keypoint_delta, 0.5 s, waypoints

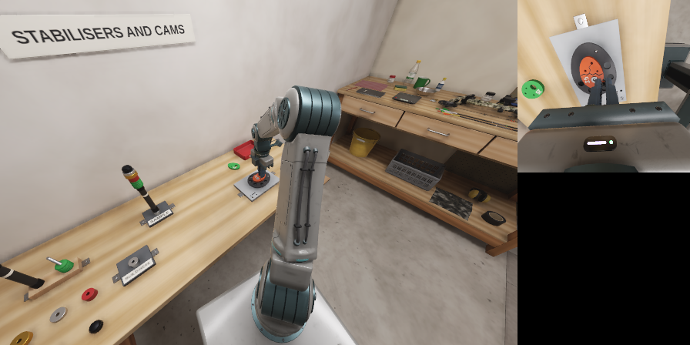R 13 563 597, -1 100 -1, 58 0 -81, 7. Base. Camera 644, 0 68 73, 100 0 0

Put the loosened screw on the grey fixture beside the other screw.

R490500465520500498480500502 B500500500
